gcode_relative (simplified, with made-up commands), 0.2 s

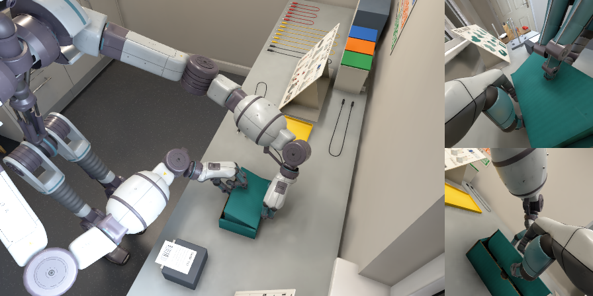R 703 96 894, 48 3 -88, 79 42 45, 22, tips 22 28 153, 22 86 155, 9 55 93. L 821 97 821, -14 -2 -99, -5 100 -1, 24, tips 20 -27 153, 22 -89 155, 9 -54 93. Base. Camera 890 -460 1878, -24 56 -79, 92 38 -1

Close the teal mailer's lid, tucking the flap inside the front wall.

T1 G91 G1 X-2.6 Y0.0 Z-7.0 A0.0 B0.8 C0.2 S5.4
T1 M100 (thumb) -0.4 1.5 0.3
T2 G91 G1 X0.0 Y0.0 Z0.0 A0.0 B0.0 C0.0 S22.3
T2 M100 (thumb) 1.1 -1.2 -0.1
